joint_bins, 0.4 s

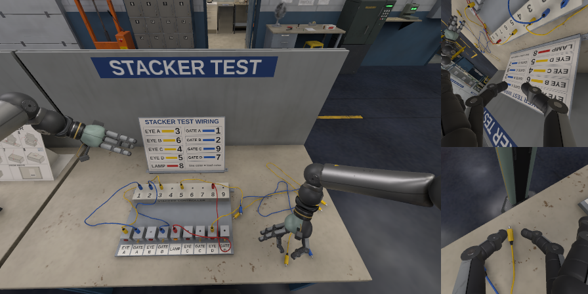R joints 71 50 -109 97 -71 20 70, 308 -247 74, -56 26 -79, 44 90 -1, 23, tips 0 -22 145, 23 102 129, 0 19 146, -23 102 129. L joints 78 63 -78 68 -69 40 -22, 617 364 313, 22 -72 -65, 61 62 -49, 23, tips 0 21 145, 23 -102 129, 0 -19 147, -23 -99 133. Torso joints 920. Base. Head 0 45. Camera 139 1 789, 70 0 -71, 0 -100 0

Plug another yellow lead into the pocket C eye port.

124 123 127 119 130 129 127 48 128 128 128 128 128 128 128 128 128 128 128 128 128 127 127 126 128 128 127 46 128 128 128 128 128 128 128 128 128 128 128 128 128 128 128 128 128 128
